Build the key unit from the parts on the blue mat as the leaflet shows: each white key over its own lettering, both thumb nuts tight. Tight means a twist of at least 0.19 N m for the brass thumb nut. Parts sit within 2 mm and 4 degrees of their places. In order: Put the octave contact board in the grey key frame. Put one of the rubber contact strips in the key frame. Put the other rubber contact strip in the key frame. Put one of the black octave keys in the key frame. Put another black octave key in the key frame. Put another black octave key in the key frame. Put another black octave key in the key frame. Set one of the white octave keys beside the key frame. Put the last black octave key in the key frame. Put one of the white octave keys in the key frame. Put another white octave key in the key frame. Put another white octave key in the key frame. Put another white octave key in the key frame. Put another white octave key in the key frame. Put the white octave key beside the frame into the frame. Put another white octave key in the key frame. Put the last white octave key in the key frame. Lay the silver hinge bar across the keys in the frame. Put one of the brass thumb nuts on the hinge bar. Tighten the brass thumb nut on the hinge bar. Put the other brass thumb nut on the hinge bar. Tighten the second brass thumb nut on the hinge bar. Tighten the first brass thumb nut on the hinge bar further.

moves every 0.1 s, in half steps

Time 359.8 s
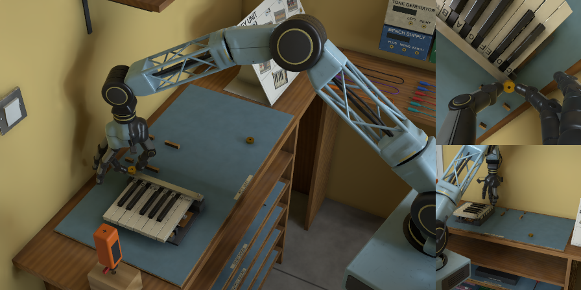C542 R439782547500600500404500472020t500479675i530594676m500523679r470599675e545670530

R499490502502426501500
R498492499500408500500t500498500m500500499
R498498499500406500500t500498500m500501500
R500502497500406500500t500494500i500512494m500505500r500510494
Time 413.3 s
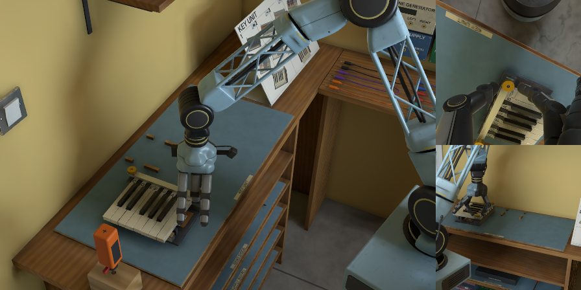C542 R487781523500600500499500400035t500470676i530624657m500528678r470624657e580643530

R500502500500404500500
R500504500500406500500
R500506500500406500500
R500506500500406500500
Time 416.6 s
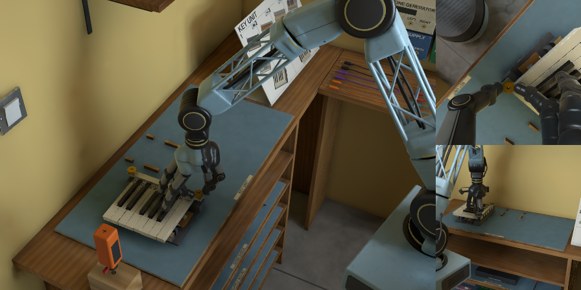C542 R487783523500600500404500474019t500478675i530598676m500521678r470597675e575638513

R504496498502598501500i500500499r500497501
R503496497502598501500
R501496498500598500500
R501496498500598500500i500497501e492496472
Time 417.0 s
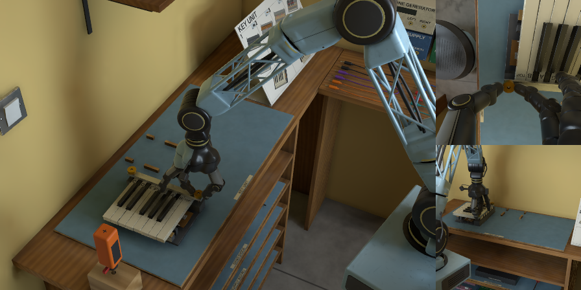C542 R487782523500600500412500548019t500479675i530598675m500521678r470595676e573636506

R500496497500598500500
R500496497500598503500
R498500496500598503500
R501504496500598500500t500507498i500501500m500487496r500501500
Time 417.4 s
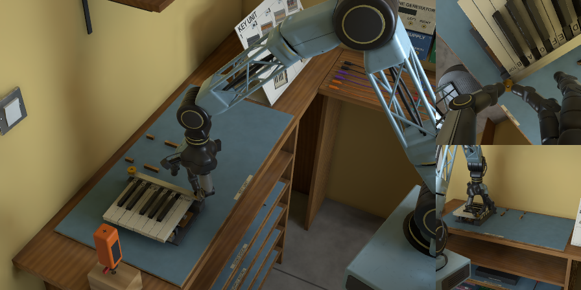C542 R487781523499600501463499593007t500484673i530595676m500514675r470595676e571635499

R503508497498598499500t500502500i500503499m500492498r500503499
R504508495498578499500t500500501i500504498m500490497r500504498
R504510495498540499500t500501500i500502499m500489496r500502499
Rt500500501i500499500m500491497r500499500
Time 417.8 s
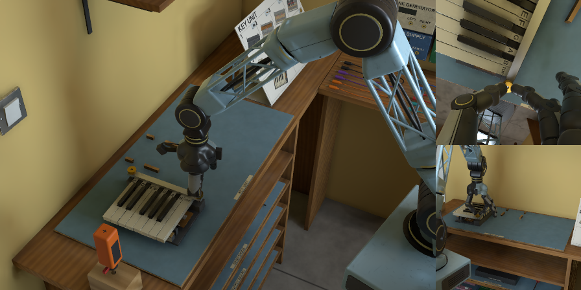C542 R486781524499600501514499599005t500486672i530598675m500514676r470598675e570635494

R505510494500500497500t500499501m500494498
Rt500498501i500497501m500495499r500497501
Rt500497501m500497499
R507510495498498499500t500496502m500497500
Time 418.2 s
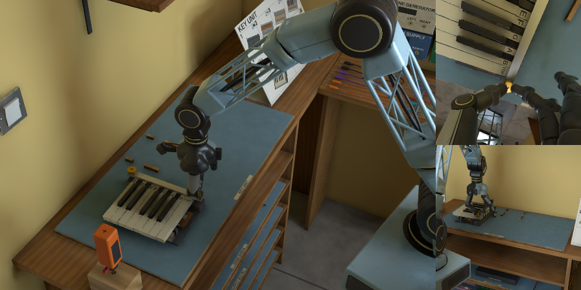C542 R486781523499600501515499599005t500486673i530595676m500514676r470595676e569635494

Rt500494502i500508497m500501500r500508497
Rt500489503i500520489m500507502r500520489
R505510494t500486503i500522487m500512502r500522487
Rt500486503i500517488m500512503r500517488
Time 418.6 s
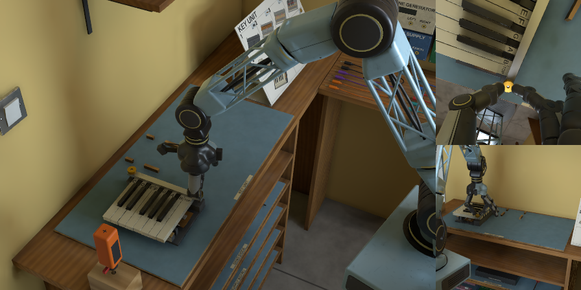C542 R486781523499600501515499599015t500478675i530612667m500517675r470612667e570635494

Rt500492501i500513490m500513503r500513490
Rm500507502
Rt500499500m500501500
hold
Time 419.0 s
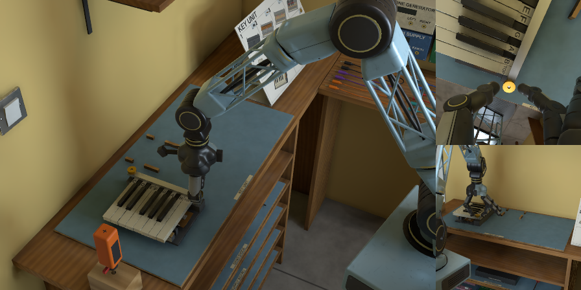C542 R487782523500600501514499599033t500471676i530624657m500528678r470624657e569636494

hold
R500502500
R504512498m500499500
R505520497498500499500
R505518497
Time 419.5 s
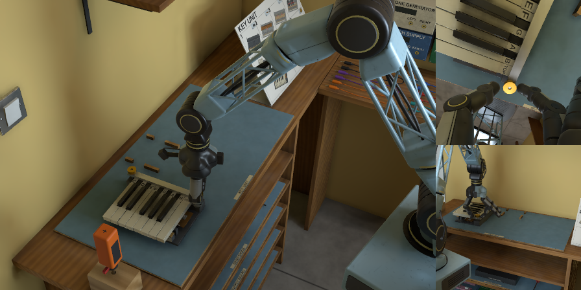C542 R488785522501600500514500599033t500471676i530624657m500527678r470625657e568636495

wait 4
Rt500501500m500499500
hold
R499496502
R495492503
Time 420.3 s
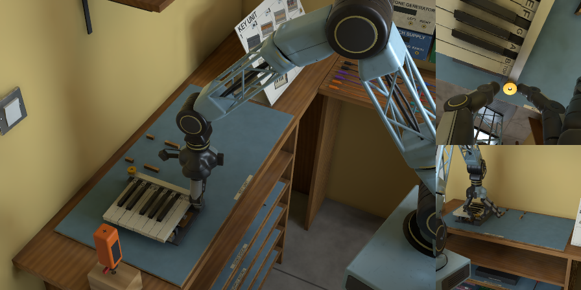C542 R488785522501600500514500599031t500471676i530624657m500526678r470625657e568637495

R493490505
hold
hold
hold
hold
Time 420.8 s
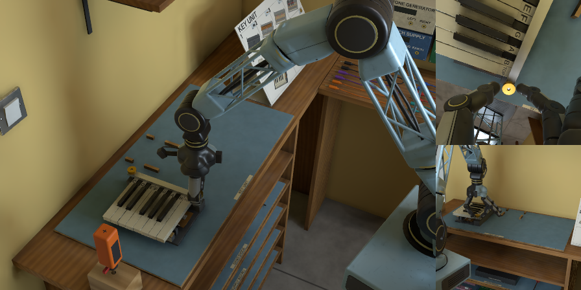C542 R487784523500600500514500599031t500472676i530624657m500526678r470625657e568637495

Rt500501500m500499500
Rt500505500m500495500
hold
R501500498500502500500t500505500m500495500
Rt500505500m500501500
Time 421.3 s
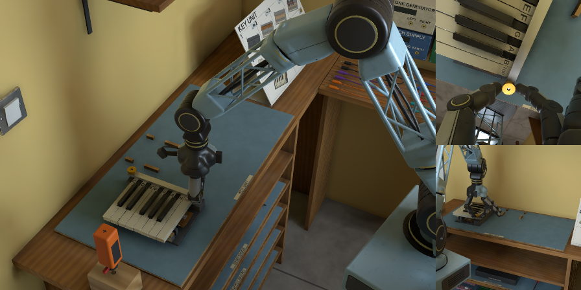C542 R487784523500600500515500599023t500476676i530625657m500523678r470625657e568637495

R500500497t500499500m500499500
Rt500507497i500498501m500486495r500498501
Rt500515494i500495504m500472489r500495505
R498500499500502500500t500521491i500493506m500465483r500493506
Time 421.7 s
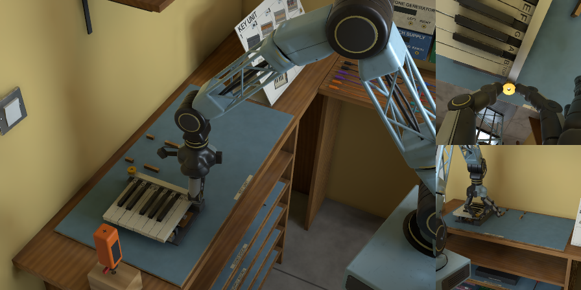C542 R487784523501600500515500599019t500478675i530621660m500521678r470621660e568637495

Ri500492506r500492506
R498498499500506500500t500521491i500492506m500466484r500492506
R498498499500510500500i500492506r500492506
R498498499500516500500i500492505r500492505
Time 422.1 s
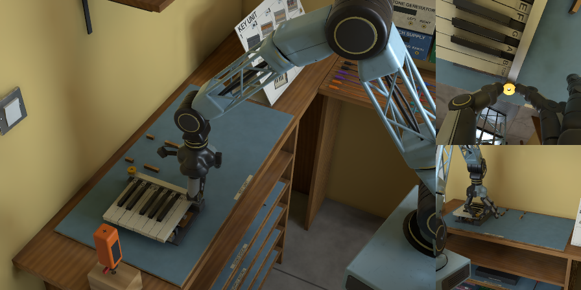C542 R487784523501600500520500598018t500479675i530612667m500521678r470612667e568637494

R498498499500524500500i500492505r500492505
R498498499500536500500i500492505r500492505
R497498497500546500500i500492505r500492505
R498498499500550500500i500492505r500492504
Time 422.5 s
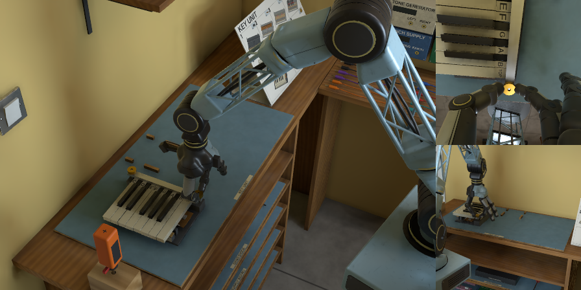C542 R486784523501600500541500591017t500480675i530603672m500521678r470603672e567637492

R500498497500550500500
R500498497500548500500
R498498499500544500500t500519492i500499500r500496501
R498500499500532500500
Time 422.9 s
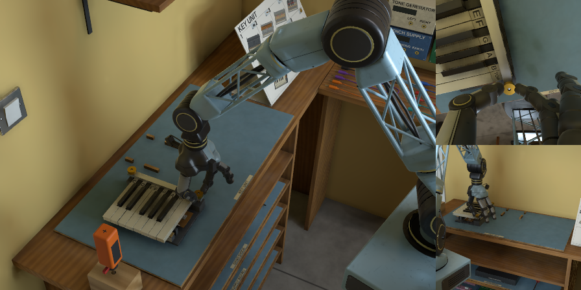C542 R486784523501600500570499572017t500480675i530597676m500521678r470596676e565637489

R498498499502520501500
Ri500498500
R498498499499504502500
hold
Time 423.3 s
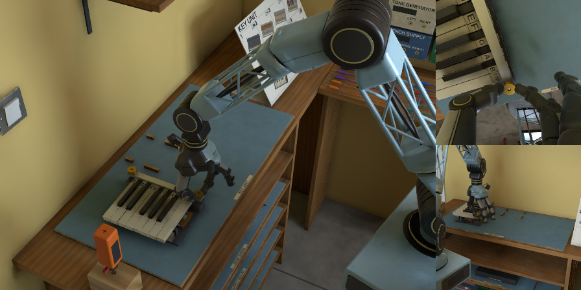C542 R486784523501600500573499568018t500480675i530595676m500521678r470594676e565637488

hold
R500500497500502500500t500514494i500499501m500473489
Rt500505498i500500501m500490497
Rt500499500i500501500m500500501
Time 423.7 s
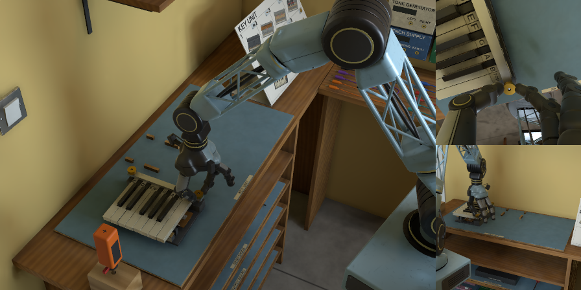C542 R486784523501600500573499568018t500480675i530595676m500522678r470594676e565637488

Ri500500499m500500499
R498500499t500499500m500500499
Rt500499500
Rt500496500i500504498m500501499r500504498
Rt500493501i500511495m500503500r500512494
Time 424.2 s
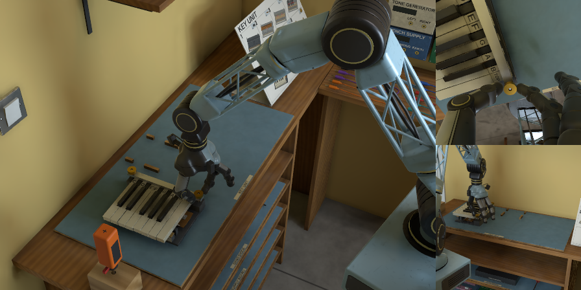C542 R486784522501600500574499567024t500478675i530596675m500525678r470595676e565637488

Ri500520489m500503500r500516491
Rt500495501i500517490m500503500r500520488
Ri500514490m500501500
Ri500511492r500510493
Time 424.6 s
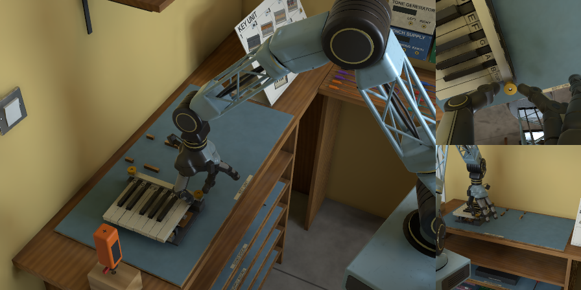C542 R486784522501600500574500567033t500472676i530617663m500528678r470617663e565637488

Ri500508493m500499500r500508494
Rt500499500i500505496r500507495
Rr500505496
hold
hold
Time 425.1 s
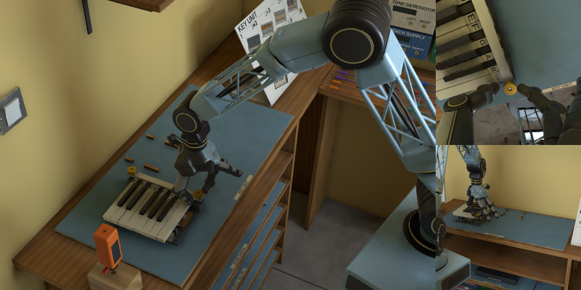C542 R486784522501600500574500567033t500471676i530624657m500527678r470624657e565637488

R502498501500494500500
R504498501499484502500
R503498503499456502500
R503500503500428500500
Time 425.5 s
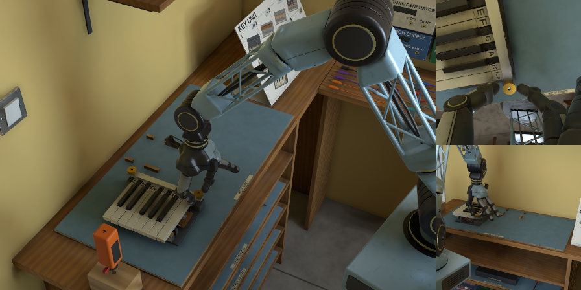C542 R486783523500600500559500581033t500471676i530624657m500527678r470625657e566637489

R502498504500412500500
R500498503500414500500
R500498503500444500500
hold
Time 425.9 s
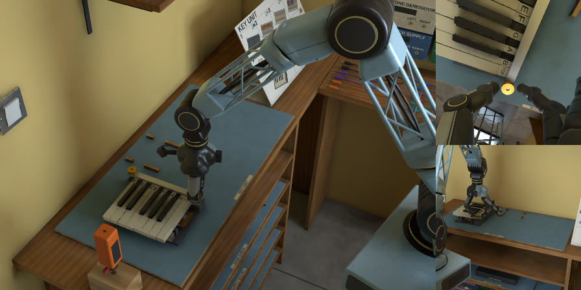C542 R487783523500600500514500599033t500471676i530624657m500527678r470625657e568636494

hold
hold
Rt500502500m500498500
R501500498t500505500m500495500
R503500497
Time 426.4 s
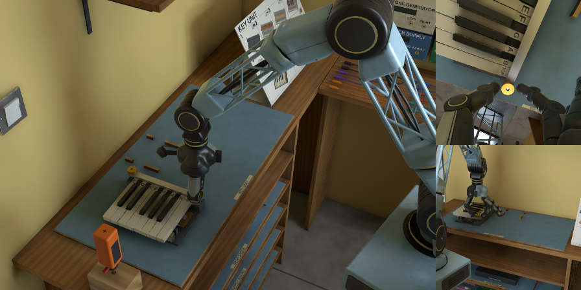C542 R487783523500600500515500599030t500472676i530624657m500526678r470625657e568636495

Rt500505500m500495500
R500498497t500505500m500495500
R500498497t500505500m500499500
R500500497500502500500t500503499m500494498
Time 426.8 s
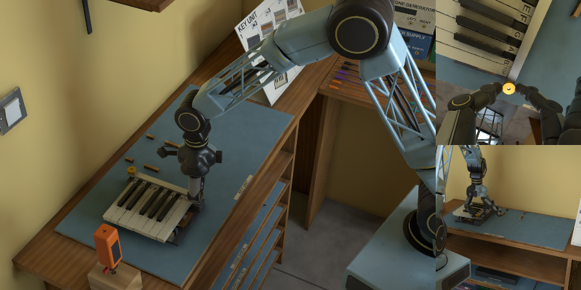C542 R487783523500600500515500599023t500477676i530624657m500523679r470625657e568636494

Rt500511496i500495504m500480492r500495505
R500500500t500518492i500493506m500468485r500493506
R500498500500502500500t500520491i500492506m500464483r500493506
R498498499500506500500t500521491i500492506r500492506
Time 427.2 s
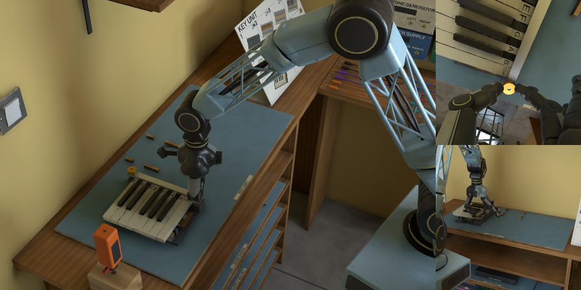C542 R487783523500600500516500599019t500479675i530618662m500521678r470619662e568636494

R498498499500510500500i500492506r500492506
R500498497500518500500i500492505r500492506
R498498499500526500500i500492505r500492505
R498498499500538500500i500492505r500492505
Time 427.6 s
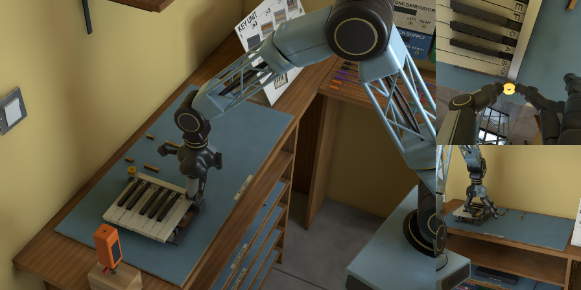C542 R487783523501600500524500597019t500479675i530609668m500521678r470611668e567637493

R498500499500546500500i500492505r500493504
R498500499500552500500i500492505r500493504
R500500497500552500500t500520491i500493504
R501500496500548500500
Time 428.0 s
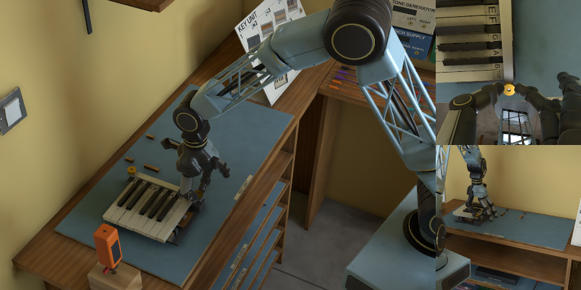C542 R486783523501600500556499583018t500480675i530599675m500521678r470601674e566637490

R500500497500544500500r500497501
R498502499500532500500
R498500499500520500500t500519492r500497501
Ri500499500r500496501
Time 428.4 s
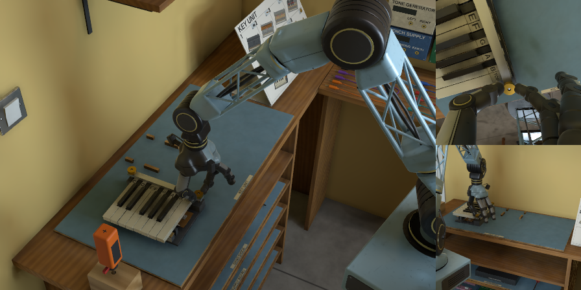C542 R486783523501600500573499568017t500480675i530597676m500521678r470598675e565637487

hold
hold
Rt500510496m500482493r500501500
Rt500501500m500499500
Rt500499500m500501500
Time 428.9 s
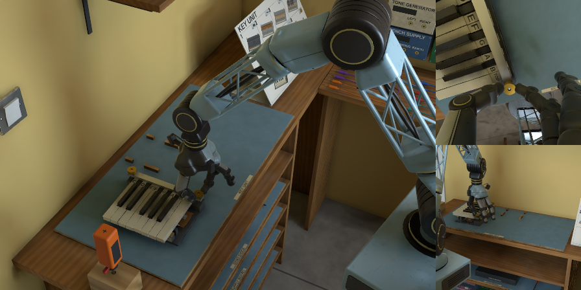C542 R486783523501600500574499568019t500480675i530596676m500522678r470596676e565637487

hold
Rt500499500
Rt500499500m500499500
Rt500494500i500502499m500503500r500502499
Rt500492500i500514492m500504499r500515492
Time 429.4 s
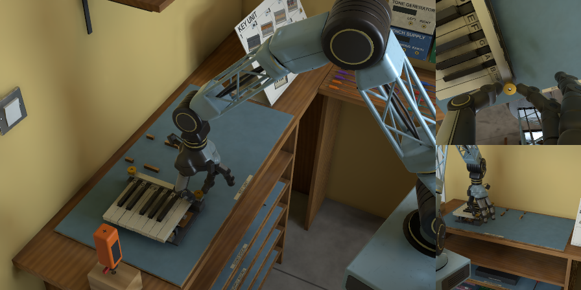C542 R486783523501600500574499567026t500476675i530597675m500525678r470597675e565637487

Ri500519489m500505499r500517491
Ri500519488m500502500r500516490
Rt500498501i500515489r500514489
Ri500510492r500512490
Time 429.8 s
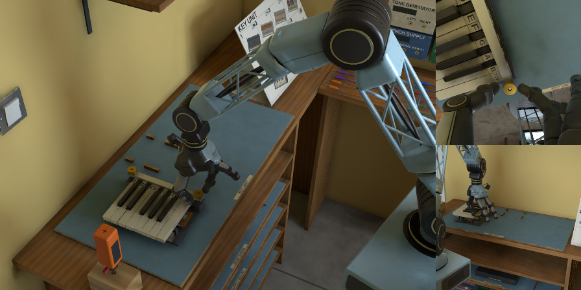C542 R486783523501600500574499567034t500471675i530617663m500529678r470615665e565637487

Ri500507494m500499500
Rr500505496
hold
hold
R500490500t500499500m500501500
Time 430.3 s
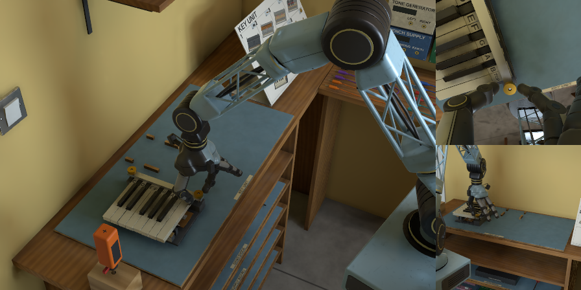C542 R486783523501600500574499567034t500470676i530624657m500528678r470624657e565637487

R500480500
R500468500
R500464500
R499470502500496500500e519490506
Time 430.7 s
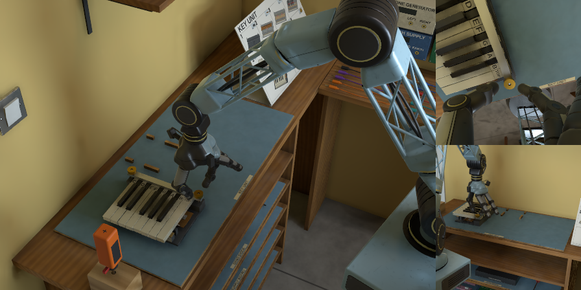C542 R486778523501600500574499567036t500469676i530624657m500529678r470624657e568635486

R496484502500488500500
R493496505500478500500
R490500505500470500500
R488500505500458500500
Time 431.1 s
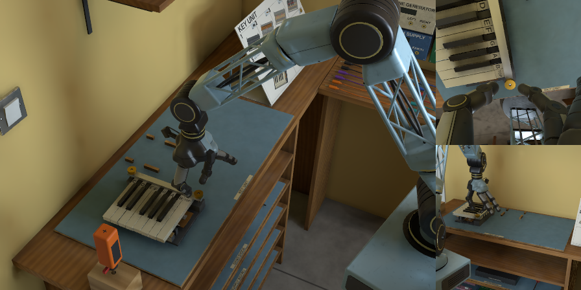C542 R485776523500600501562499579036t500469676i530624657m500529678r470624657e569635488

R484500510498448499500
R478500510498436499500
R475500513500426500500
R471498515499414502500
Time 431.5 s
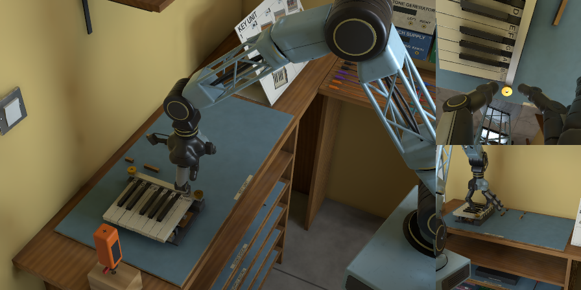C542 R480776526501600501519499598036t500469676i530624657m500529678r470624657e567637493

R467498517499406502500
R467500517498402499500
R467500516500400500500
R467500517499400502500
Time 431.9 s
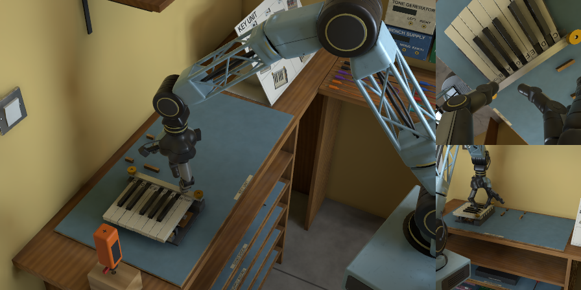C542 R473776529501600500452500588036t500469676i530624657m500529678r470624657e565640502

R467500517499400502500
R467500516500400500500
R466500515500400500500
R467500517498400499500
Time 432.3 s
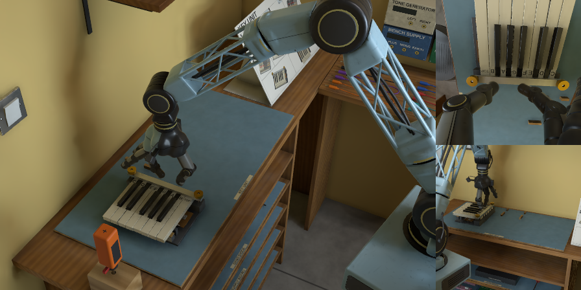C542 R467776532501600500407501536036t500469676i530624657m500529678r470624657e562644510

R467500516497400500500
R466500518499400502500
R466500518499400502500e491532553
R467500516500400500500e488534553
